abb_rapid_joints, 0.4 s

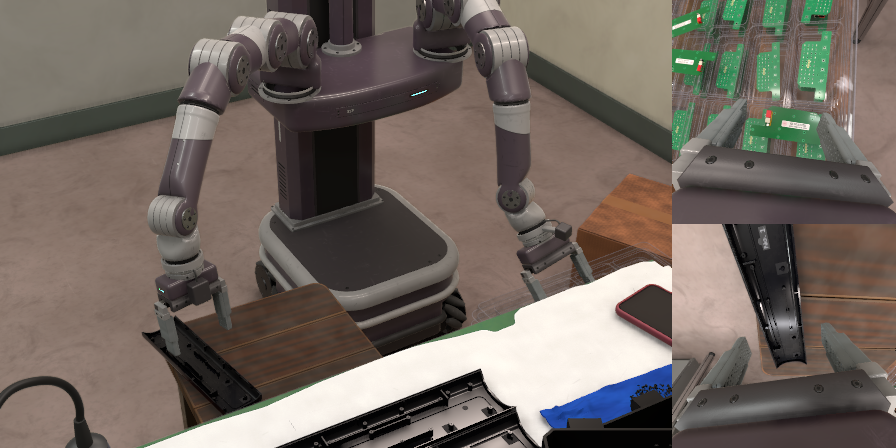R joints 47 71 -1 65 14 40 -68, 457 -571 504, 18 3 -98, -19 98 0, 94. L joints -14 68 27 67 51 -25 132, 600 134 408, 59 20 -78, -4 -96 -27, 94. Torso joints 395. Camera 1667 -945 1547, -74 39 -55, 48 88 -2
T_ROB_R: MoveAbsJ [47.4,70.8,-1.2,65.5,13.6,39.9,-68.2], vmax, fine, tool0;
T_ROB_R: g_MoveTo 94.0;
T_ROB_L: MoveAbsJ [-13.6,67.6,27.2,67.2,51.4,-25.2,131.7], vmax, fine, tool0;
T_ROB_L: g_MoveTo 94.0;
Set_torso [394.7];

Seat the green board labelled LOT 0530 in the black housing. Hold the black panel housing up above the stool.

T_ROB_R: MoveAbsJ [47.4,69.6,-0.8,65.8,13.5,40.2,-68.2], vmax, fine, tool0;
T_ROB_L: MoveAbsJ [-13.6,66.5,27.3,68.3,51.2,-25.2,131.8], vmax, fine, tool0;
Set_torso [373.3];
